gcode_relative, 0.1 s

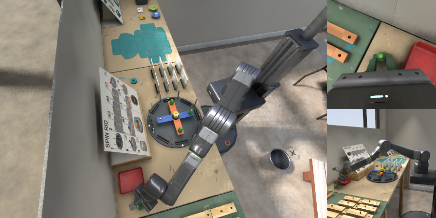R 807 423 17, 46 22 -86, 43 -90 0, 25. Base. Camera 692 405 917, -17 -45 -88, -95 31 2

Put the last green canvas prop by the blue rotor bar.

G91 G1 X-0.4 Y-0.1 Z10.3 A0.0 B0.0 C0.0 S12.9
